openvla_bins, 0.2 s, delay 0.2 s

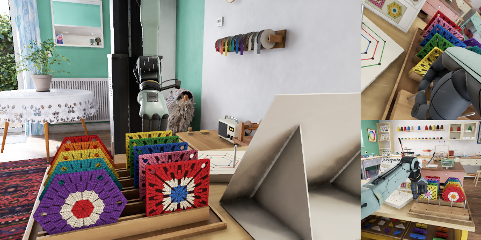R -67 73 780, -2 98 20, 18 20 -96, 0, tips 22 44 128, 25 66 131, 8 52 86, -13 48 76. Camera 304, 2 -98 -20

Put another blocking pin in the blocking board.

128 105 123 128 128 128 0 128 128 128 128 128 128 128 128 128 128 128 128
